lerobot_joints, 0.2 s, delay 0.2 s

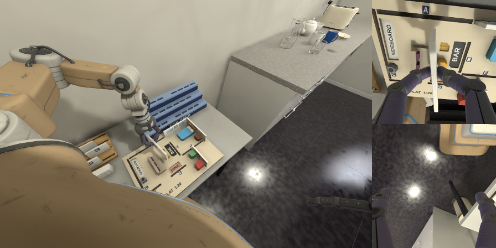R joints 127 49 -118 137 -74 17 85, 281 -302 280, 0 0 -100, 0 100 0, 126, tips 0 -74 146, 0 74 147. L joints 83 61 -100 121 -72 -4 -47, 280 318 137, -7 -14 -99, 96 -28 -3, 1, tips 0 10 145, 0 -8 146. Torso joints 561. Base. Head 29 52. Camera 84 37 664, 54 30 -79, 48 -88 0
{"right_j1.pos": 127.3, "right_j2.pos": 49.3, "right_j3.pos": -117.8, "right_j4.pos": 137.3, "right_j5.pos": -73.9, "right_j6.pos": 16.5, "right_j7.pos": 84.6, "right_grip.pos": 100, "right_thumb_x.pos": 0.0, "right_thumb_y.pos": -74.4, "right_thumb_z.pos": 146.1, "right_index_x.pos": 0.0, "right_index_y.pos": 73.7, "right_index_z.pos": 146.7, "left_j1.pos": 82.8, "left_j2.pos": 60.7, "left_j3.pos": -99.9, "left_j4.pos": 120.9, "left_j5.pos": -72.4, "left_j6.pos": -4.2, "left_j7.pos": -47.4, "left_grip.pos": 1, "left_thumb_x.pos": 0.0, "left_thumb_y.pos": 9.5, "left_thumb_z.pos": 144.8, "left_index_x.pos": 0.0, "left_index_y.pos": -8.1, "left_index_z.pos": 145.8, "t1.pos": 560.8, "forward.pos": 0.0, "left.pos": 0.0, "turn_left.pos": 0.0, "pan.pos": 28.5, "tilt.pos": 51.7}

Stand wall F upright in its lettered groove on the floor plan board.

{"right_j1.pos": 127.3, "right_j2.pos": 49.4, "right_j3.pos": -117.8, "right_j4.pos": 137.5, "right_j5.pos": -73.9, "right_j6.pos": 16.4, "right_j7.pos": 84.6, "right_grip.pos": 100, "right_thumb_x.pos": 0.0, "right_thumb_y.pos": -74.4, "right_thumb_z.pos": 146.1, "right_index_x.pos": 0.0, "right_index_y.pos": 73.6, "right_index_z.pos": 146.8, "left_j1.pos": 91.3, "left_j2.pos": 38.1, "left_j3.pos": -109.9, "left_j4.pos": 104.7, "left_j5.pos": -70.1, "left_j6.pos": 4.6, "left_j7.pos": -77.1, "left_grip.pos": 0, "left_thumb_x.pos": 0.0, "left_thumb_y.pos": -16.3, "left_thumb_z.pos": 129.8, "left_index_x.pos": 0.0, "left_index_y.pos": 28.2, "left_index_z.pos": 119.7, "t1.pos": 561.5, "forward.pos": -0.1, "left.pos": 0.2, "turn_left.pos": 0.0, "pan.pos": 28.4, "tilt.pos": 51.7}
